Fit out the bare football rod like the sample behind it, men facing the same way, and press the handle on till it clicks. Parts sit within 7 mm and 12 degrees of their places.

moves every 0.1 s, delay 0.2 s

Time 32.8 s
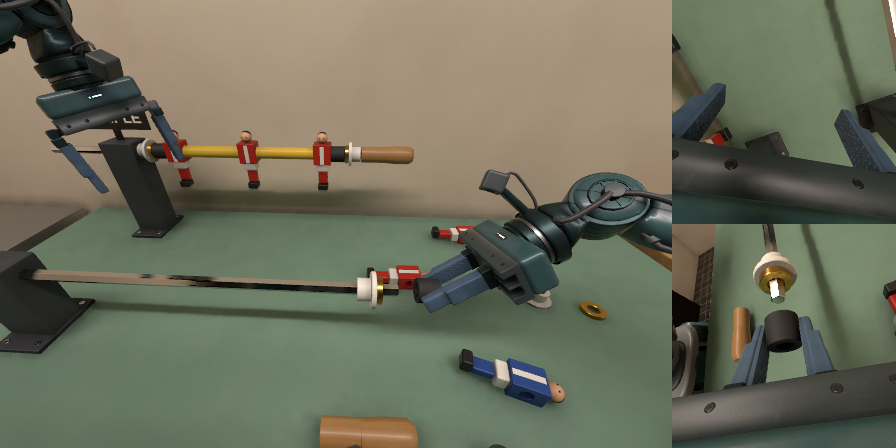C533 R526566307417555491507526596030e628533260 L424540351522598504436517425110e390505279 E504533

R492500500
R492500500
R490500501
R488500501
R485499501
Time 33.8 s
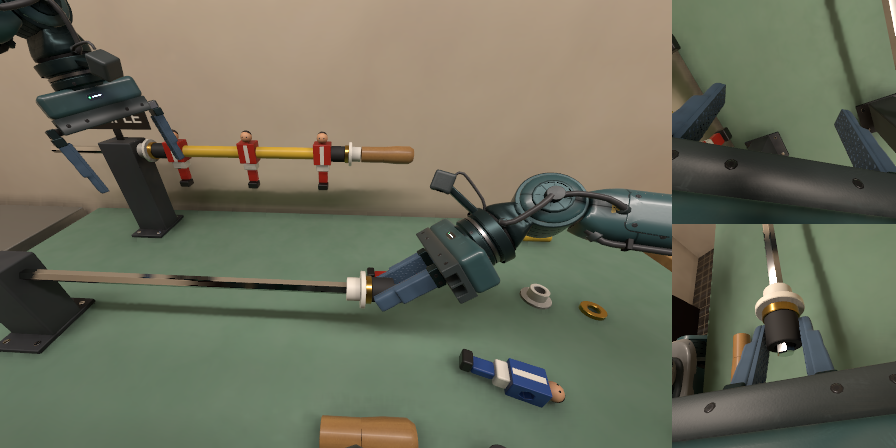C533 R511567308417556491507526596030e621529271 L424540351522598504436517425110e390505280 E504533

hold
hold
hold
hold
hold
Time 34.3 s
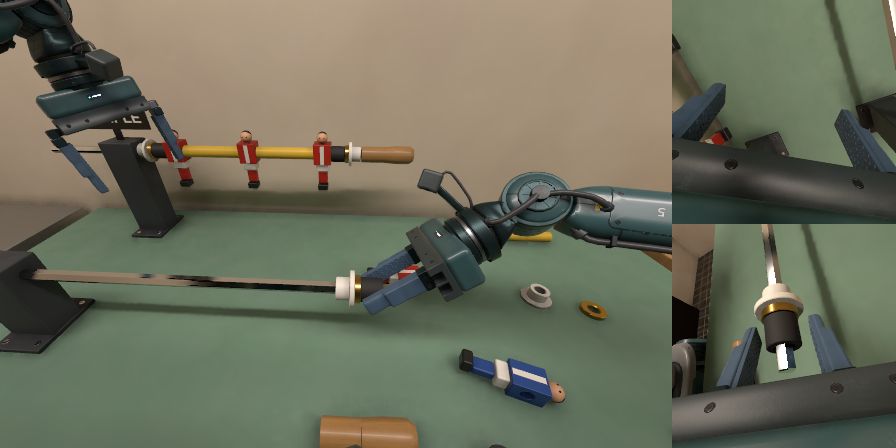C533 R511566308417556491507526596050e620529273 L424540351522598504436517425110e390505280 E504533

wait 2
R509494501
R520489503500500501507
R531489509501499501500
R538494515503499501500
R537504524505499502500
R534514531506499503500
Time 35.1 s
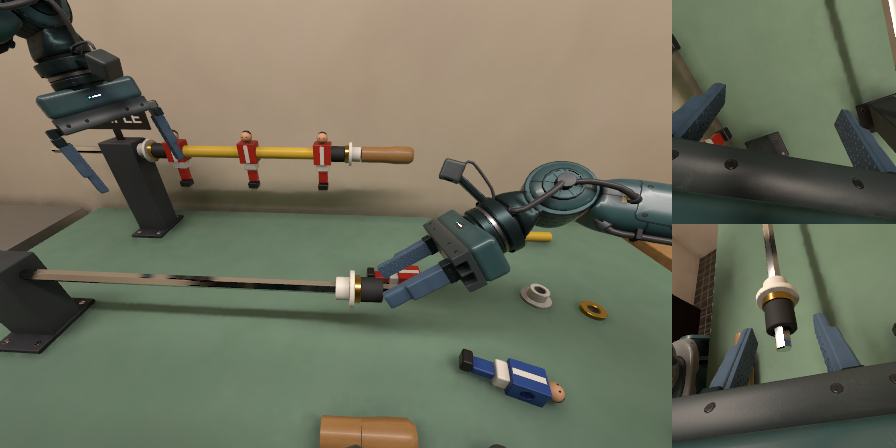C533 R521563311417555491506525597057e625531266 L424540351522598504436517425110e390505280 E504533

R529519536507499502500
R527520538508500502500e497510507
R525519537509500502500e496508508
R523518534509501502500
R514518526508501502500
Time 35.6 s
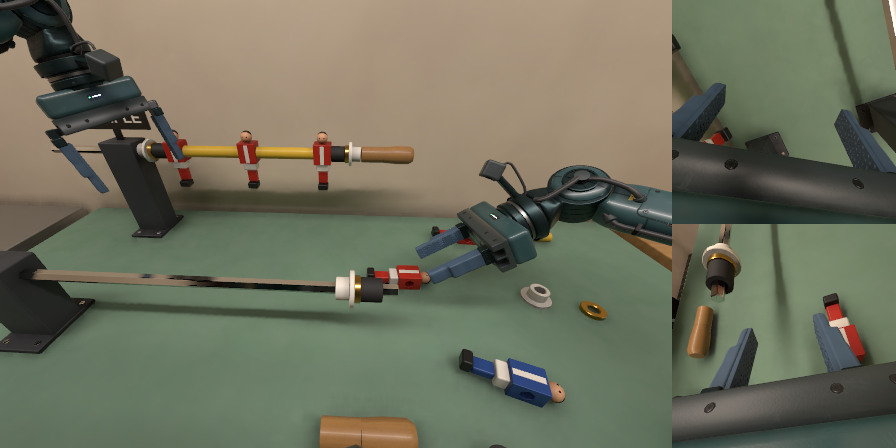C533 R538571329415552497504512599057e625538267 L424540351522598504436517425110e390505279 E504533

R506516516507501501500
R502510508505501500500
R500503502
hold
hold
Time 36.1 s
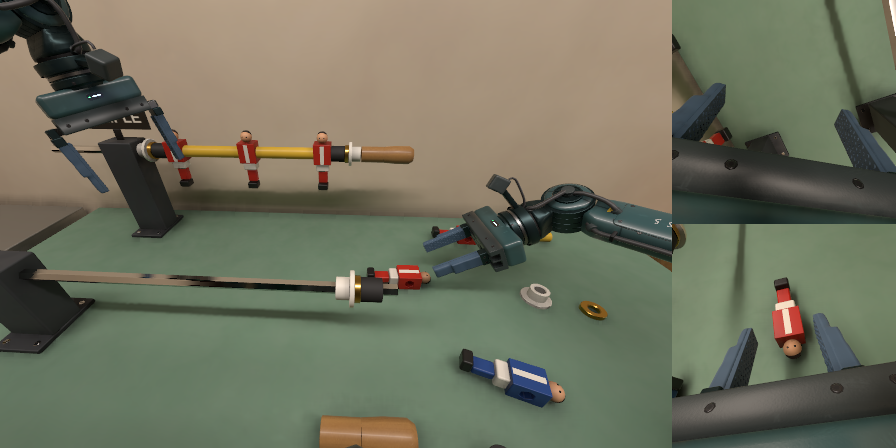C533 R543578338413550504505500600057e624542268 L424540351522598504436517425110e390505280 E504533

R497506500
R493513500
R490518500
R490518500500499501500
R491517500
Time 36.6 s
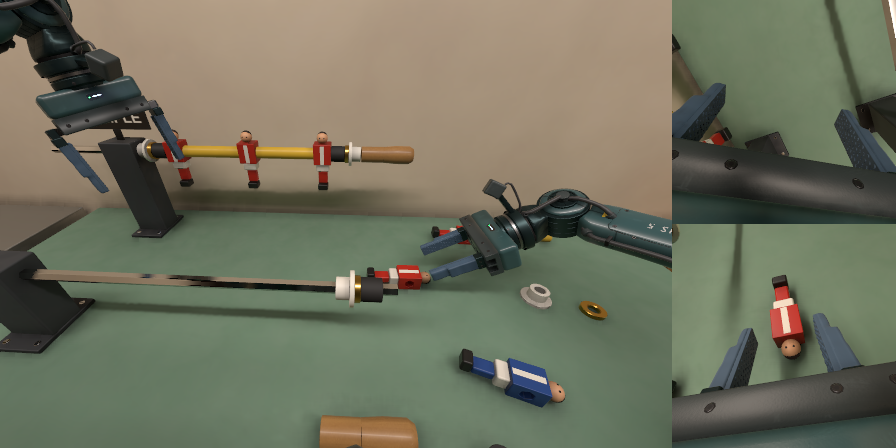C533 R541582338414550504505500600057e623543270 L424540351522598504436517425110e390505280 E504533

R493513501
R496508501
hold
hold
R500500500500500499466
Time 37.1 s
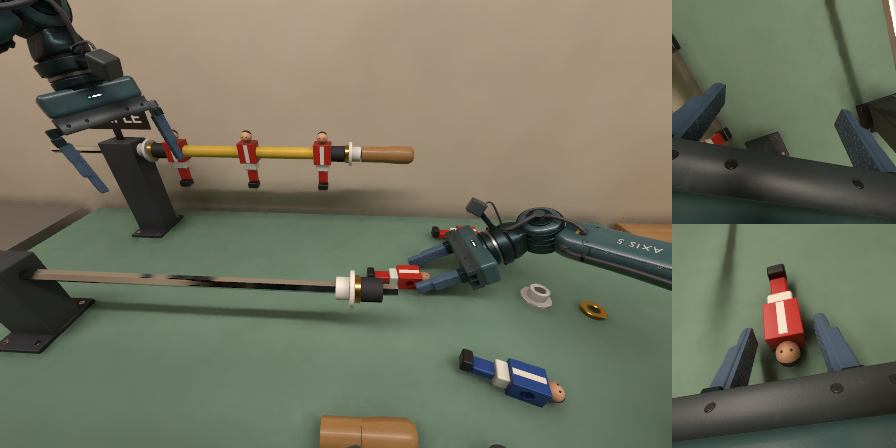C533 R538589339413549503504500600057e622546272 L424540351522598504436517425110e390505280 E504533

hold
hold
hold
hold
hold
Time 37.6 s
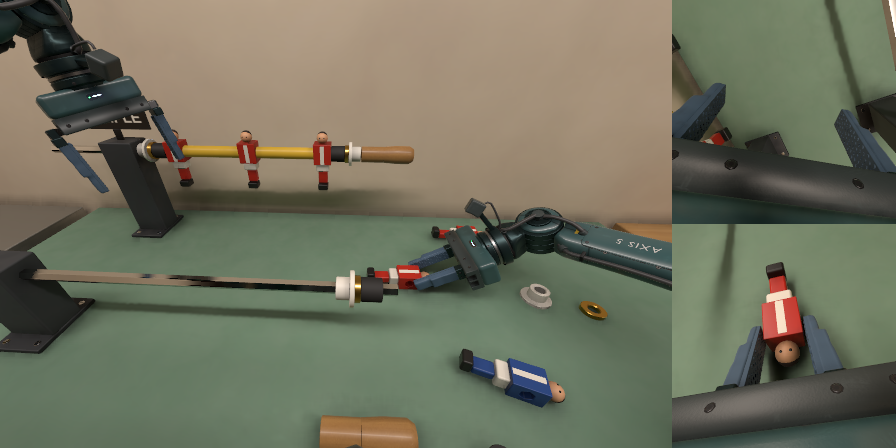C533 R538589339413550503504500600036e622546272 L424540351522598504436517425110e390505280 E504533

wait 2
R503491499501499499500
R505481498503497497500
R504477495506494493500
R502479491508491490500e501480498
R501483488509490489500e500481499
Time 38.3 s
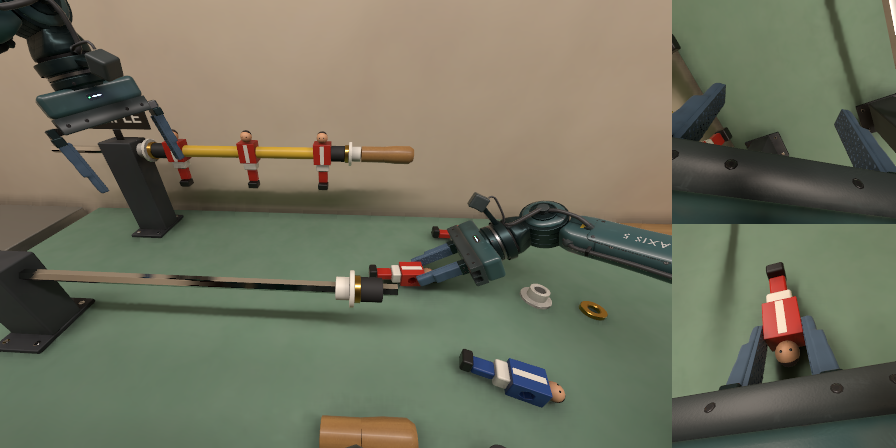C533 R539582337416555502499495600035e622542271 L424540351522598504436517425110e390505280 E504533

R500487487510489489500e500482498
R498491486510489489500e500486498
R497492486510489489500
R497493486510489488500
R497494486510489488500
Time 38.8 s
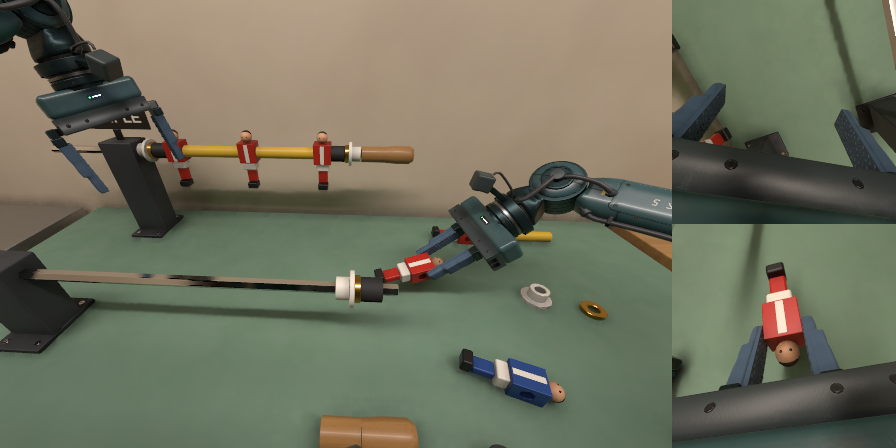C533 R539576331428569498479481596035e622534270 L424540351522598504436517425110e390505280 E504533

R497495486511490489500
R498495486511490489500
R499494487510490489500
R498494487510489489500
R498494488510489489500
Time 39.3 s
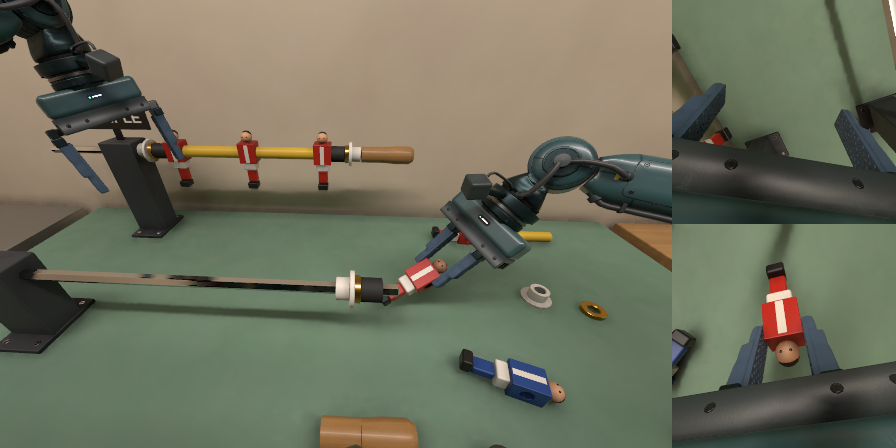C533 R537573323447585501453470583035e621527270 L424540351522598504436517425110e390505280 E504533

R499493488510489489500
R500493488510490489500e496484498
R501493488510490489500
R502493488510489488500
R502492489510489488500
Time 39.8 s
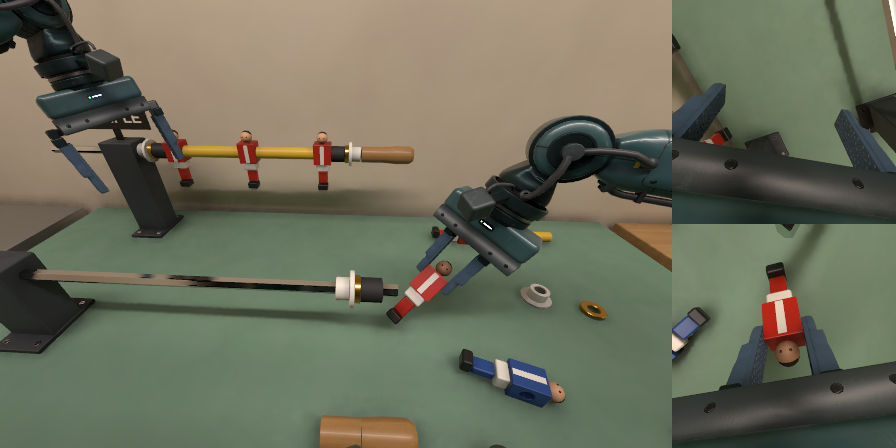C533 R537569317463593508433467567035e619520269 L424540351522598504436517425110e390505280 E504533

R501492489510490489500
R502492489510490489500
R503492489510489489500
R502492490510489489500
R501493490510489489500
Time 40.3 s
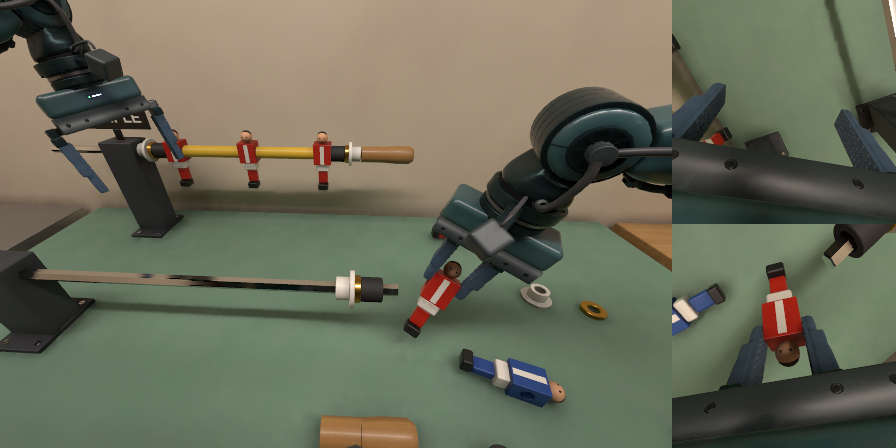C533 R538565311481596521415473546035e618514268 L424540351522598504436517425110e390505280 E504533

R501494491510489489500
R500494492510490489500
R498495493510490489500
R495497495510489489500e488484503
R492500498510490489500
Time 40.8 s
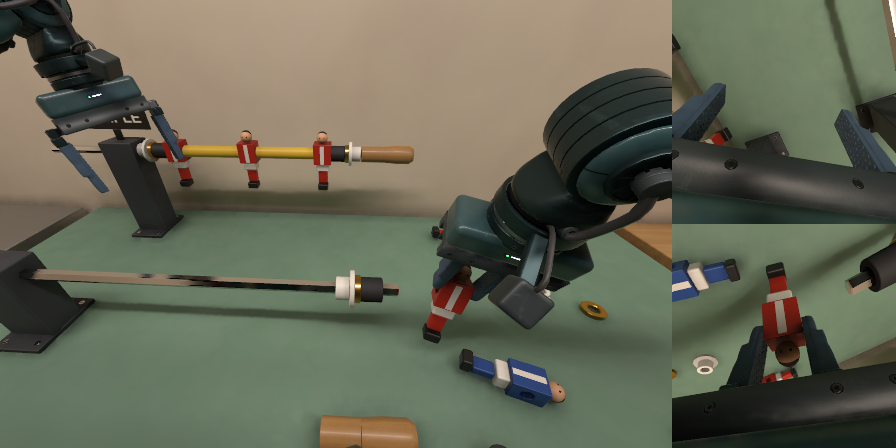C533 R538562306495593537404486523035e614508268 L424540351522598504436517425110e390505280 E504533

R490502500508492492500
R491503502505494494500
R494502502
hold
hold
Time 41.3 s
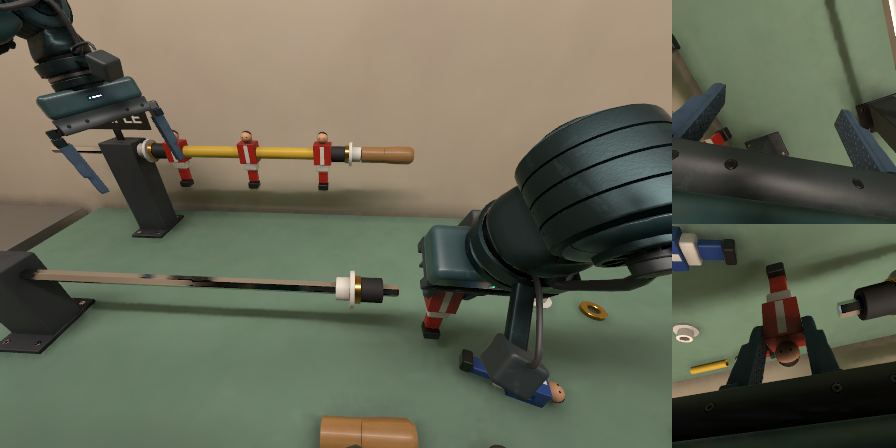C533 R534562305503587549400500507035e607502272 L424540351522598504436517425110e390505279 E504533

hold
R493499500500499499500
R486499501
R486500502500499499500
R490500501
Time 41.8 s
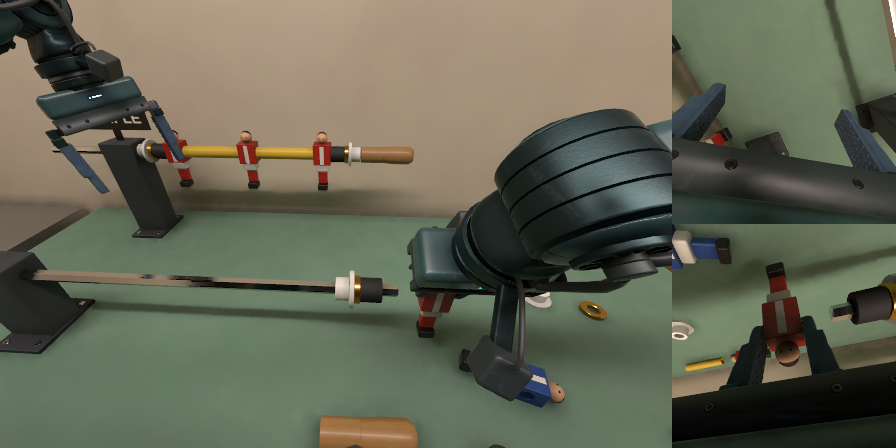C533 R531562306504587549400501506035e603501275 L424540351522598504436517425110e390505280 E504533

R492500500
R492500500
R492499501
R492499501
R491500500
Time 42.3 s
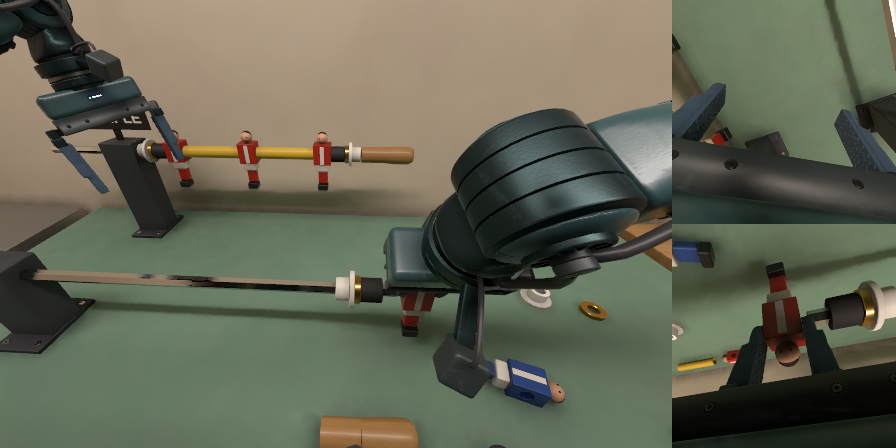C533 R526562306504587549400501506035e598499278 L424540351522598504436517425110e390505279 E504533

R488500500
R480499501
R475499501e475492509
R475499501e474492507
R478499501e478495507
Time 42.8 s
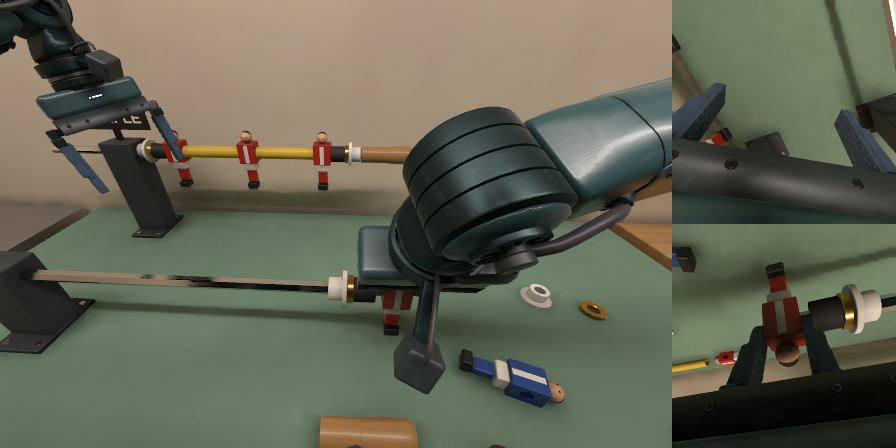C533 R518562307504587549400501506035e589496282 L424540351522598504436517425110e390505279 E504533

R486499501e487498505
R494499500500500501519e495499502
Re499499499
hold
R500500500
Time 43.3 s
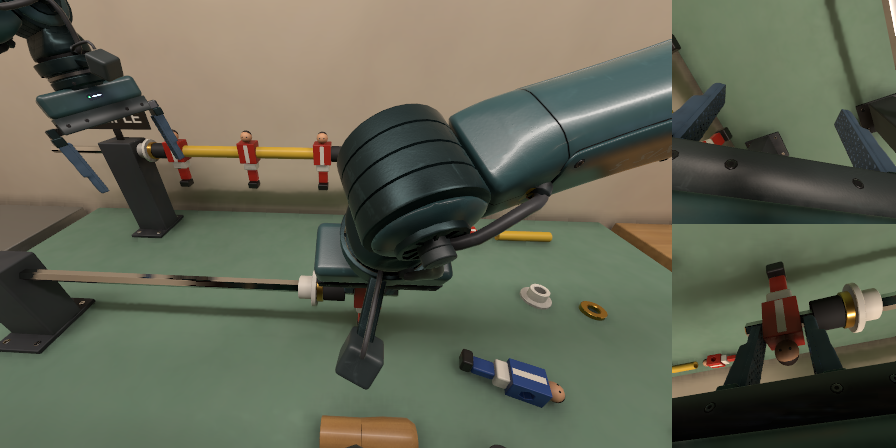C533 R511562307503587549400500506048e583495284 L424540351522598504436517425110e390505280 E504533

hold
hold
hold
R500490495500501500500
R502479490499503502484
R509472496499507506500
